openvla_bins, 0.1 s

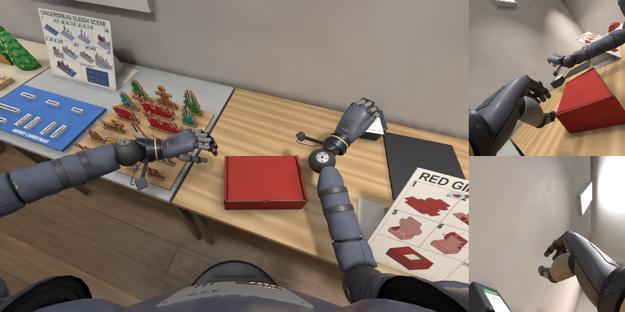R 402 -142 613, 79 -35 51, 6 -77 -63, 12, tips 15 27 125, 15 66 125, 6 44 74, -10 40 66, -22 39 59. L -79 -1 611, 64 27 72, -72 54 44, 30, tips 15 -24 125, 21 -69 125, 4 -69 125, -13 -70 121, -28 -72 109. Base. Head 0 56. Camera 1450, 0 -57 -82

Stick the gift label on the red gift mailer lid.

144 135 139 119 130 130 34 128 128 128 128 128 128 128 128 128 128 128 128 128 128 128 128 128 128 128 128 128 80 128 128 128 128 128 128 128 128 128 128 128 128 128 128 128 128 128 128 128 128
